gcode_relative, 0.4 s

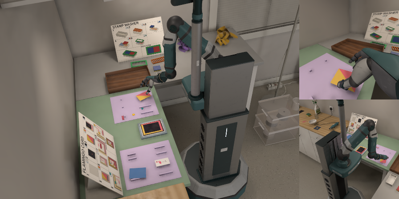R 280 425 66, -19 65 -74, 96 29 1, 47, tips 15 4 125, 15 89 126, 6 44 74. Base. Camera -1271 612 1360, 74 -10 -67, -21 -97 -9

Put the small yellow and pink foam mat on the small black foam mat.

G91 G1 X0.6 Y-1.3 Z-6.2 A4.6 B2.1 C-3.1 S47.7
